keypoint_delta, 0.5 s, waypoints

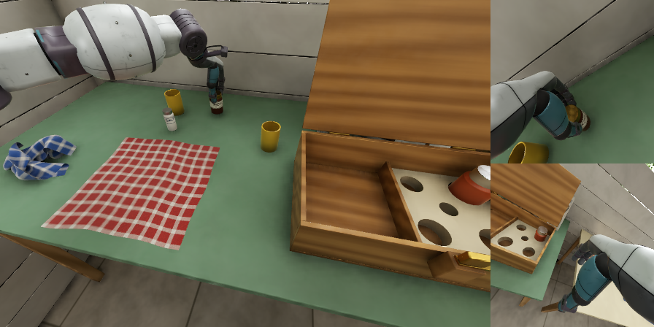R 641 163 -25, 0 100 0, 33 0 94, 100, tips 21 -2 154, 30 118 154, 6 118 154. L -110 362 719, 0 100 -1, -19 -1 -98, 39, tips 22 -24 153, 30 -84 154, 6 -84 155. Base. Camera 442, 0 72 69, 100 0 0

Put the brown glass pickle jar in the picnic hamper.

R500500499499500496502500505t500500500i500500500m500500500 L504392492496501516504501482t502473494i500516496m500510497 B500500500
